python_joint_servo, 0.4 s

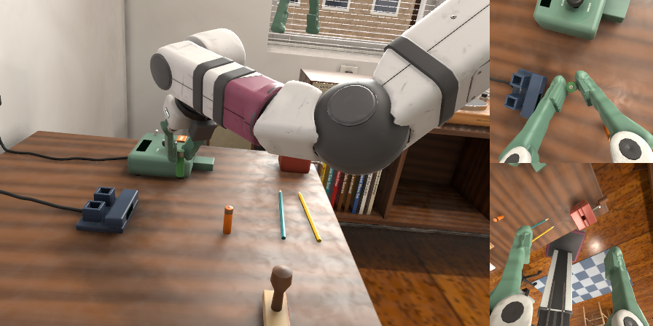R joints 87 -6 36 -164 115 -149, 524 60 1071, 0 0 -100, 0 -100 0, 100. L joints 17 42 79 -129 68 -18, 521 343 860, 51 -14 -85, -25 -97 1, 12. Torso joints 771. Camera 26 713 1111, 62 -68 -39, -70 -70 10
right.servo_j([1.513, -0.096, 0.627, -2.860, 2.008, -2.609])
right.gripper.move(0.100)
left.servo_j([0.298, 0.739, 1.379, -2.245, 1.185, -0.316])
left.gripper.move(0.012)
torso.move(0.771)

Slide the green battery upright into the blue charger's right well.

right.servo_j([1.514, -0.096, 0.623, -2.860, 2.006, -2.609])
left.servo_j([0.423, 0.767, 1.151, -2.348, 1.111, -0.148])
left.gripper.move(0.000)
